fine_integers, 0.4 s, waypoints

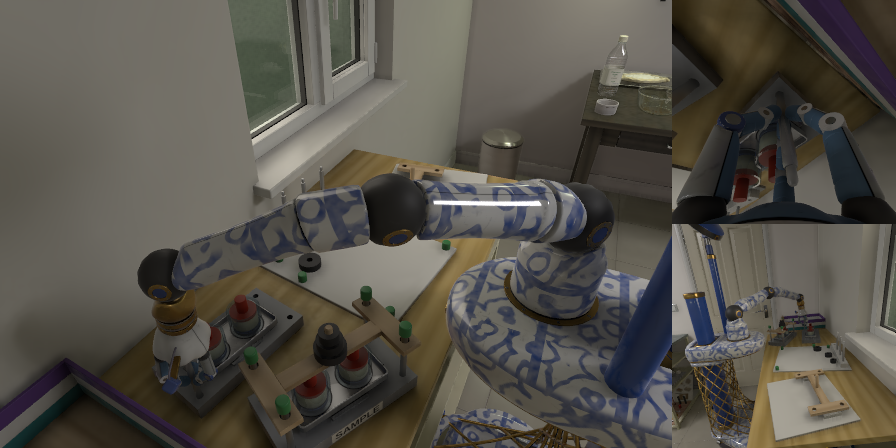R 583 404 90, 12 0 -99, 99 8 12, 7, tips 0 -12 146, 9 5 146, -11 6 146. Base. Camera 103 690 744, 41 -71 -58, -88 -47 -5
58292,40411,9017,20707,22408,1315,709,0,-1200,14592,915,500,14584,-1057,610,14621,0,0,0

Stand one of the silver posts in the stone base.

58299,40442,8876,20705,22409,1315,565,0,-1297,14589,1021,500,14583,-1156,621,14622,52,32,-6
